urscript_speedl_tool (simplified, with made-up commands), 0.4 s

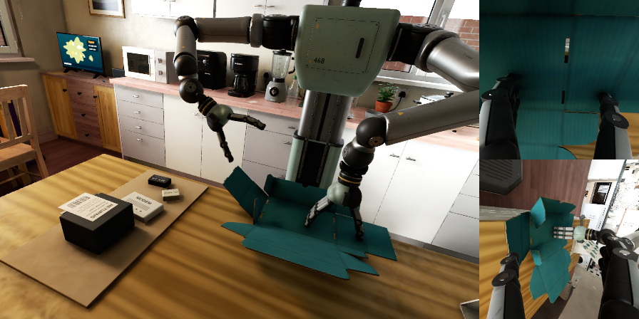R 44 288 745, 78 57 -26, 59 -81 2, 126, tips 0 -76 145, 23 74 147, 0 74 147, -23 74 147. L 327 473 583, -7 99 -12, 93 2 -36, 126, tips 0 75 145, 23 -74 147, 0 -73 147, -23 -74 147. Base. Camera 1313, 4 43 90, 100 -9 0

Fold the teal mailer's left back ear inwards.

right: speedl(in_tool([0.017, 0.053, 0.037, 0.28, 0.37, -0.53]), a=5)
right: rq_move(1)
right: set_thumb([0.000, 0.000, 0.000])
right: set_index([0.000, 0.000, 0.000])
right: set_middle([0.000, 0.000, 0.000])
right: set_ring([0.000, 0.000, 0.000])
left: speedl(in_tool([0.000, 0.000, 0.000, 0.00, 0.00, 0.00]), a=5)
left: rq_move(20)
left: set_thumb([0.000, 0.003, 0.000])
left: set_index([0.000, 0.000, 0.000])
left: set_middle([0.000, 0.000, 0.000])
left: set_ring([0.000, 0.000, 0.000])
set_base([0.000, 0.000, 0.000])
